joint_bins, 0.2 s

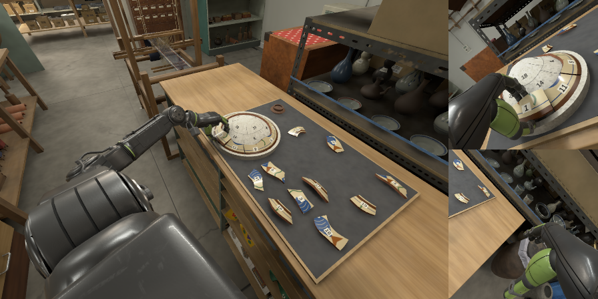R joints 47 93 -5 129 96 -92 39, 333 -353 363, 0 0 -100, 100 0 0, 96, tips 15 -12 123, 21 106 124, 4 106 125, -13 107 122, -28 104 102. L joints -4 56 12 84 90 -42 -36, 489 502 59, 34 -15 -93, -92 15 -36, 43, tips 15 -17 124, 24 -77 125, 7 -75 125, -10 -43 56, -22 -41 51. Torso joints 422. Base. Head 46 46. Camera 77 58 592, 49 50 -72, 71 -70 0

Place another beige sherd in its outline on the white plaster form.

128 128 128 128 128 128 128 255 128 128 128 128 128 128 128 128 128 128 128 128 128 128 128 128 128 128 128 128 128 128 126 128 133 128 128 124 128 128 124 128 128 128 128 128 128 128 128 128 128 128 128 128
